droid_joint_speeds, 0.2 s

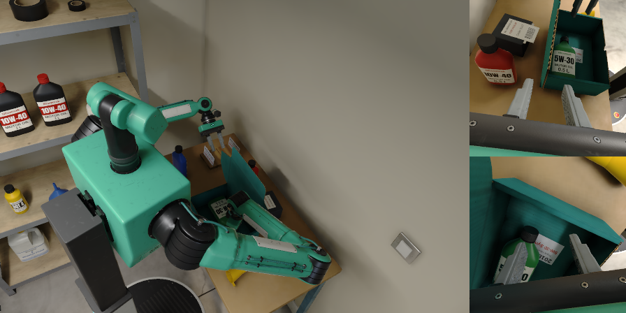R joints 60 36 -100 115 -129 73 -25, 425 -105 132, 7 5 -100, -93 -35 -8, 58. L joints 40 39 -38 79 101 -88 -82, 603 222 252, -18 -75 -64, -97 23 1, 40. Torso joints 848. Base. Camera -199 -615 1406, 51 46 -72, 73 -68 8

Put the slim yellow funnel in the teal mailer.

[0.17, 0.12, -0.20, 0.22, -0.05, 0.13, -0.55, 0.47, 0.00, 0.00, 0.00, 0.00, 0.00, 0.00, 0.00, 0.63, 0.000, 0.000, 0.000, 0.00]
